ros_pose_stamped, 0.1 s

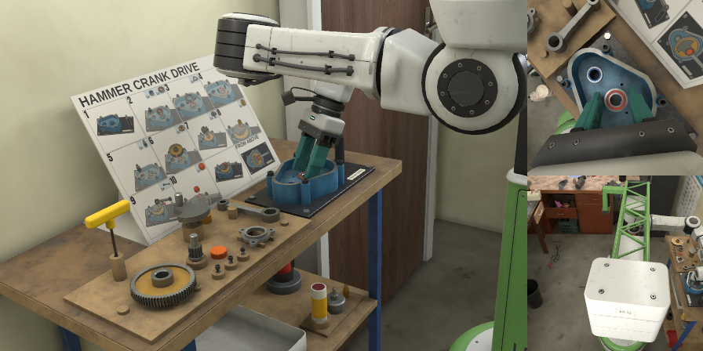R 112 -460 907, 37 -16 -91, -40 -92 0, 47. Base. Camera 983 283 1376, -65 -65 -38, -68 73 -7
pose: {position: {x: 0.1124, y: -0.4596, z: 0.9072}, orientation: {x: 0.958, y: -0.199, z: 0.204, w: 0.042}}
gripper: {position: 0.0468}
base: {forward: 0.0000, left: 0.0000, turn_left: 0.000}

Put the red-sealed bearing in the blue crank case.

pose: {position: {x: 0.1127, y: -0.4589, z: 0.9151}, orientation: {x: 0.961, y: -0.200, z: 0.185, w: 0.039}}
base: {forward: 0.0001, left: 0.0000, turn_left: 0.000}
